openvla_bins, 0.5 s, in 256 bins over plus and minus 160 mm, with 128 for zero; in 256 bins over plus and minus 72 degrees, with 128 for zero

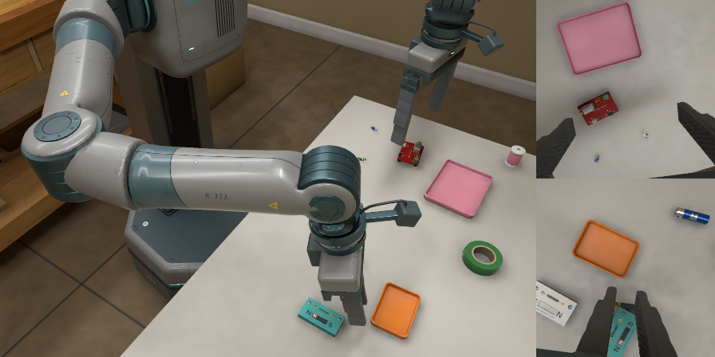R 135 195 680, 25 73 64, -20 68 -70, 24. L 288 -112 870, 0 71 70, -68 51 -52, 128. Camera 665, 0 -72 -70

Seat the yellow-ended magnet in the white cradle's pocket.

126 110 146 128 75 77 29 128 128 128 128 128 128 255
